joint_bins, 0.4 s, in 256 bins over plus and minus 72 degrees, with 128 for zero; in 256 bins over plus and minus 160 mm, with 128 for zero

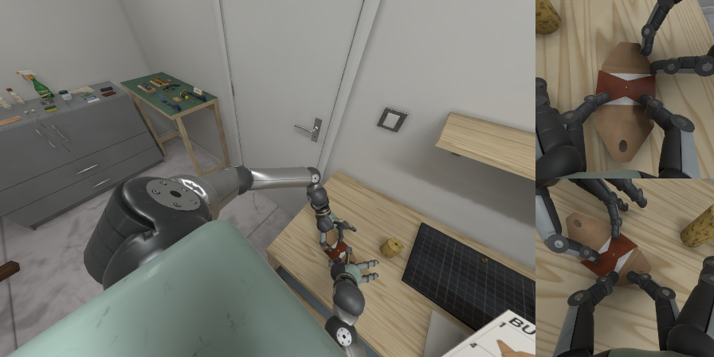R joints 2 13 -59 105 38 -54 75, 475 37 42, 68 22 -70, 52 -82 24, 11, tips 0 -18 147, 23 103 129, 0 11 147, -23 103 129. L joints 43 35 -59 73 -66 3 104, 519 100 23, -6 -64 -77, -99 10 -1, 41, tips 0 30 145, 23 -102 129, 0 -29 146, -23 -101 131. Torso joints 848. Base. Head 48 47. Camera 107 61 754, 46 50 -73, 74 -67 0

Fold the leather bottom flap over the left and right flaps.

124 149 154 137 55 138 150 1 128 132 127 128 128 128 128 127 128 128 128 128 128 128 128 128 128 128 128 89 128 128 128 128 128 128 128 128 128 128 128 128 128 128 128 128 128 128
